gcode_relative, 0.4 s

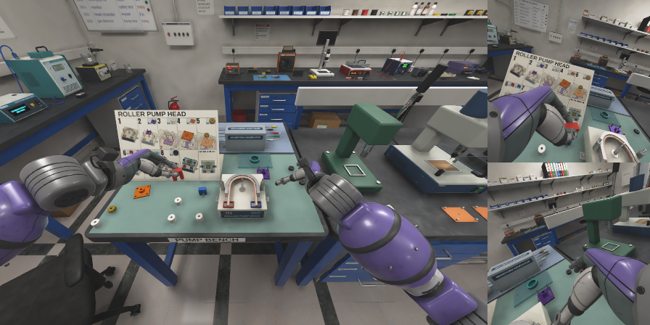R 515 -152 161, 54 49 -68, 67 -75 0, 96, tips 15 -12 123, 21 106 124, 4 106 125, -13 107 122. L 472 202 218, 28 -68 -68, -93 -38 0, 4, tips 15 -33 124, 16 -59 125, 7 -45 62, -10 -43 56. Base. Head 0 41. Camera 139 1 544, 75 0 -66, 0 -100 0

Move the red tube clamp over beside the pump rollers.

T2 G91 G1 X0.0 Y0.0 Z0.0 A0.0 B0.0 C0.0 S0.0
M100 (base) 31.4 2.4 0.0
